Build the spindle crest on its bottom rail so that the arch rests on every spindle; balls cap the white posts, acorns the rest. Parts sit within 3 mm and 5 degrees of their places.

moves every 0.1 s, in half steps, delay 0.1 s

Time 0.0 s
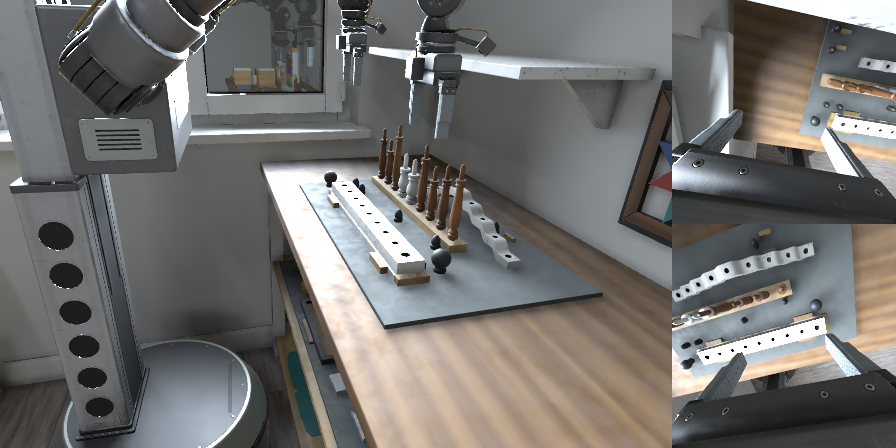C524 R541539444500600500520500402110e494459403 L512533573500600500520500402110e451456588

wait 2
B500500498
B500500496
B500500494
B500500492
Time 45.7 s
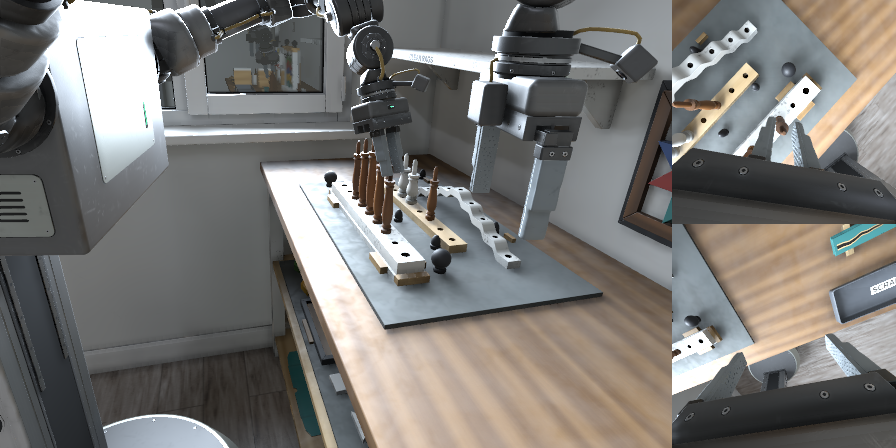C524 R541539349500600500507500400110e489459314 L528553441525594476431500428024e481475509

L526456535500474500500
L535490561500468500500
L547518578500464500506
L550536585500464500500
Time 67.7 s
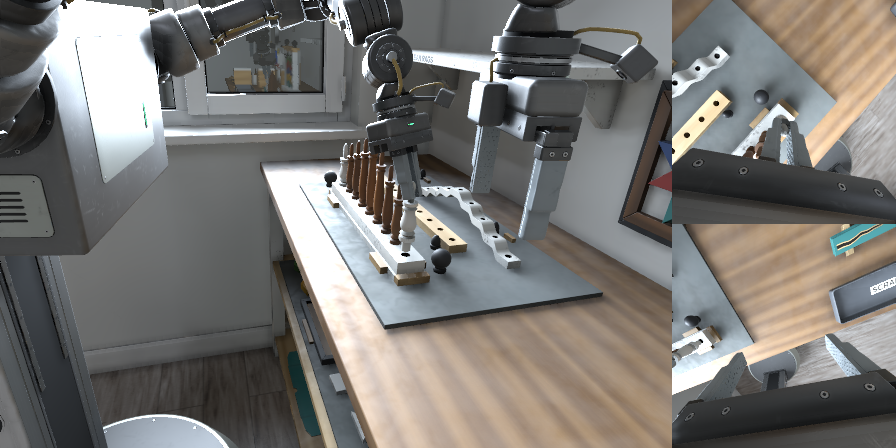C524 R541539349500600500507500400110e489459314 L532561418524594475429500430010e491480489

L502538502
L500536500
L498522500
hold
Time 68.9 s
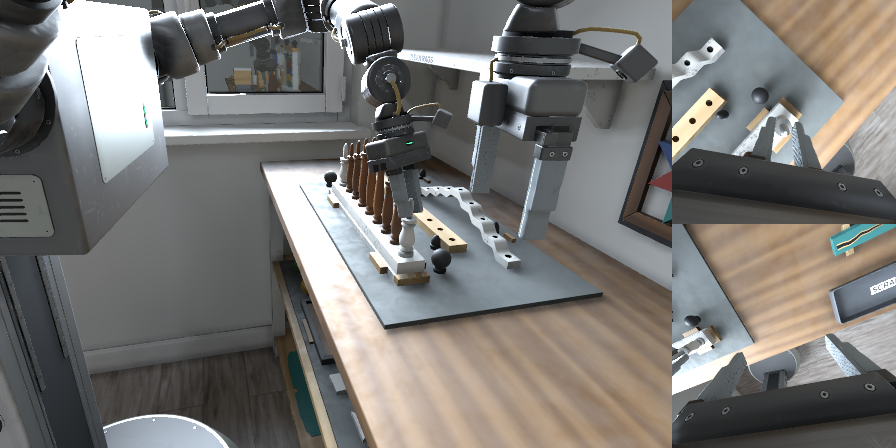C524 R541539349500600500507500400110e489459314 L532568418524594475429500430024e492485489

L509432491498502500500e485454492
L507406491494506497500e477446509
L504398498489510493500e470452533
L507414529483516490500
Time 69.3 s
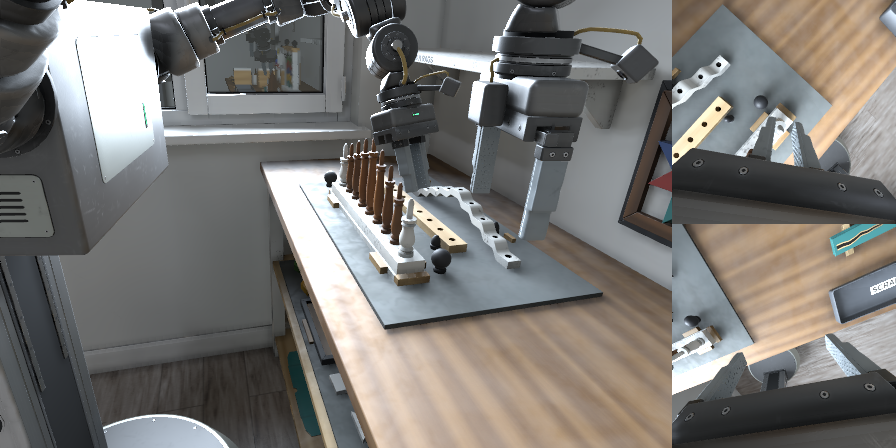C524 R541539349500600500507500400110e489459314 L534552417526592471426499433024e488475491

L513444560479518489532
L518486583481518490500
L519522591483516492500
L519538595485514492500
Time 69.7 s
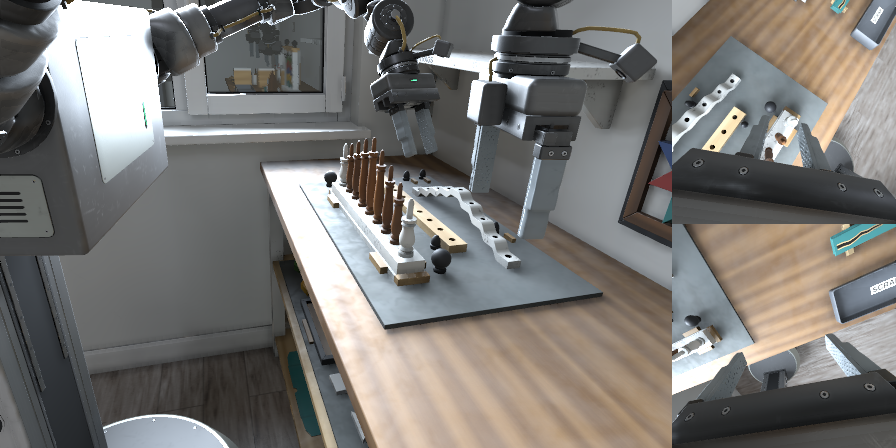C524 R541539349500600500507500400110e489459314 L537547432528585456418497443055e481480512

L519542595485514492500e463554588
L519540595487514492500
L519540597487512492500
L519542595485512492500
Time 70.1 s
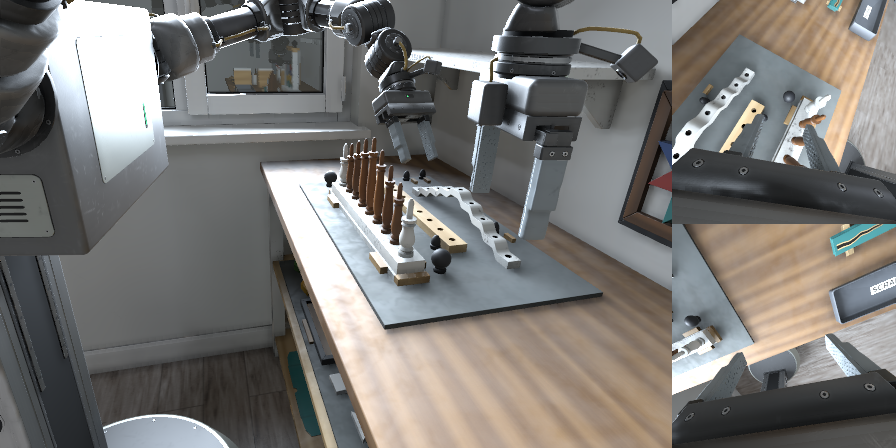C524 R541539349500600500507500400110e489459314 L540555452527579445413496451056e472491529

L519540593485512492500
L519540593487514492500
L523540591487514492500e479532528
L536542587485514492500
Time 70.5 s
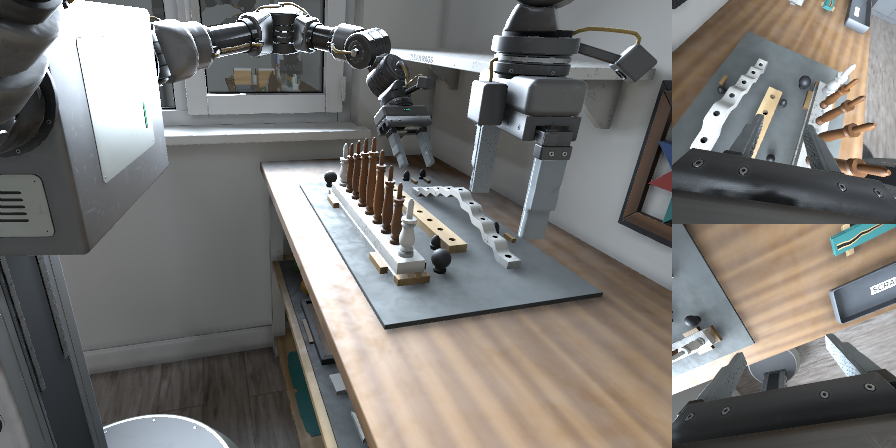C524 R540539349500600500507500400110e489459314 L545565474525570433408497462056e466500538

L553540575485514490500
L572538557485514490500
L586536541485512492500
L584530524487510494500
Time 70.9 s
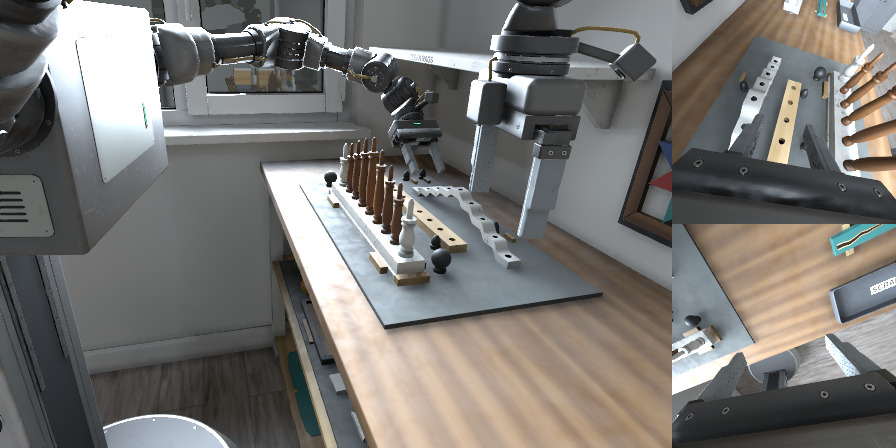C524 R541539349500600500507500400110e489459314 L558572485522561424404499471056e475510531

L569524512491508495500
L542512505495504495500
hold
hold
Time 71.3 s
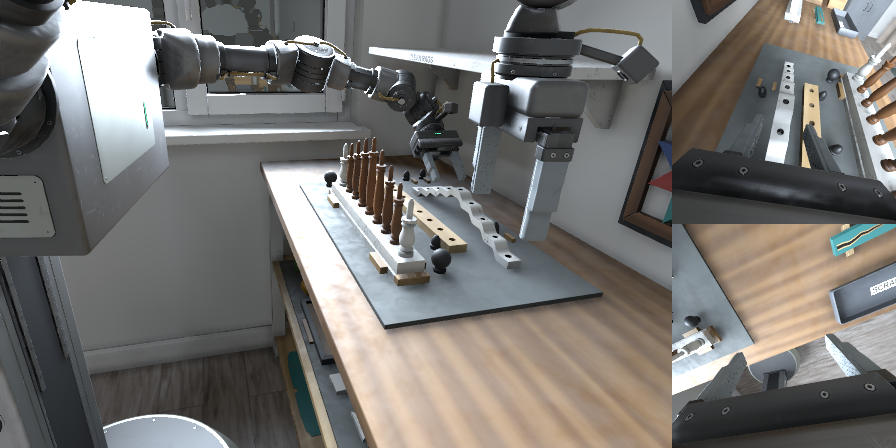C524 R541539349500600500507500400110e489459314 L567575487521557420403500475056e485517518

hold
hold
hold
hold
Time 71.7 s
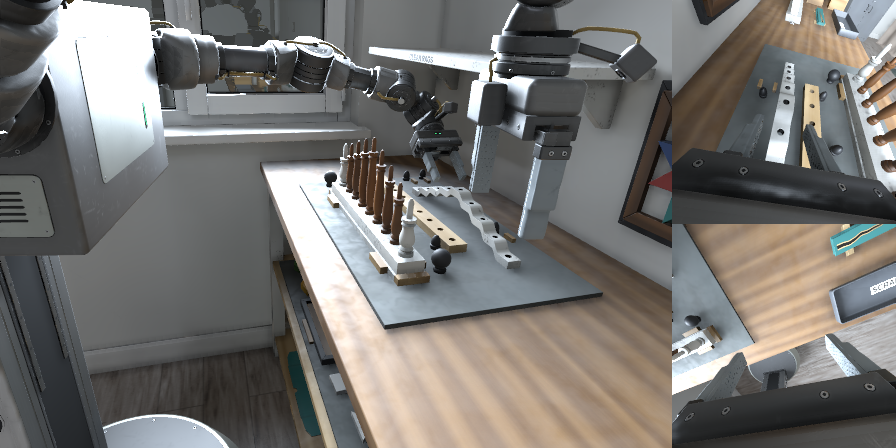C524 R541539349500600500507500400110e489459314 L567575487521557421403500474056e484517519

hold
L500500500
hold
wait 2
L505508478
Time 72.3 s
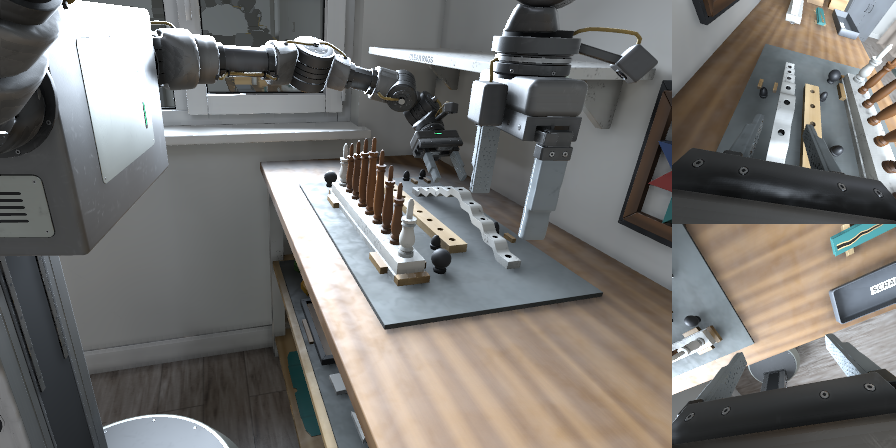C524 R541539349500600500507500400110e489459314 L567575487521557421403500474056e484517518

L511516459
L512522449
L512522449
L512522451
